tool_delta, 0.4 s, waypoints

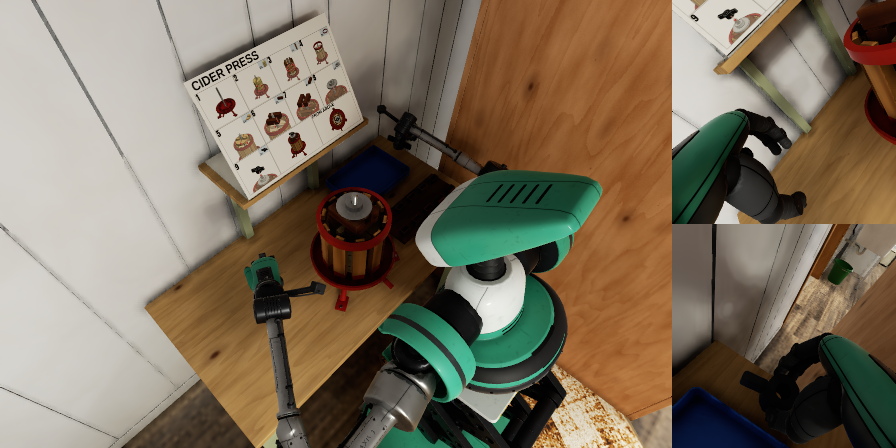R 225 1070 1195, -20 97 17, 59 -2 80, 33, tips 15 23 124, 24 71 125, 6 72 126, -11 43 56, -22 42 51. L -169 907 512, -9 96 28, 30 29 -91, 51, tips 15 -14 124, 23 -80 126, 7 -80 125, -10 -40 66, -22 -39 60. Base. Camera 1168, -1 80 60, 100 1 0

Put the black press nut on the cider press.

R495454429510500464485t505541482i497480494m500478491r500500500l500500500 L500501500t500500500i500499500m500499500r500500500l500500500 B500500500
